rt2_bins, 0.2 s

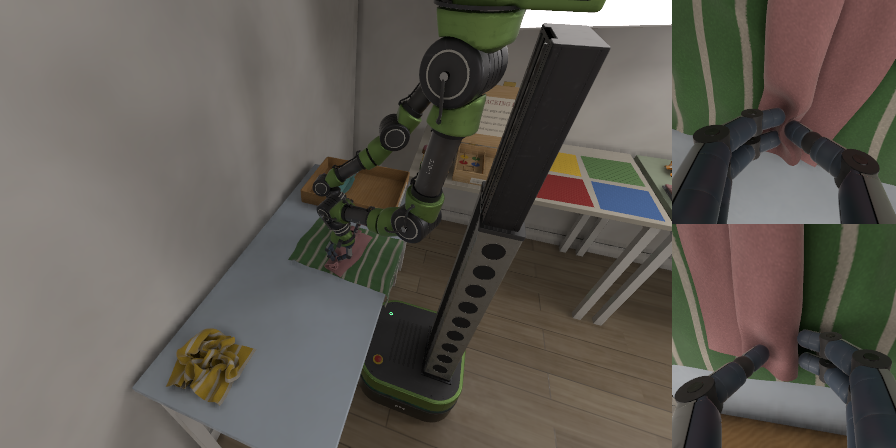R 384 -93 826, -23 0 -97, 97 0 -23, 25, tips 0 -22 146, 12 20 147, -12 20 146. L 378 90 840, 21 1 -98, -98 0 -21, 1, tips 0 9 143, 12 -8 145, -12 -9 145. Base. Camera 74 888 1760, 27 -70 -66, -93 -36 0

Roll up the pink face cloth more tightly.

0 126 128 128 129 133 128 223 128 130 129 128 125 128 128 126 128 128 128 128 128 128 128 255 128 128 128 128 128 128 128 128 128 128 128 128
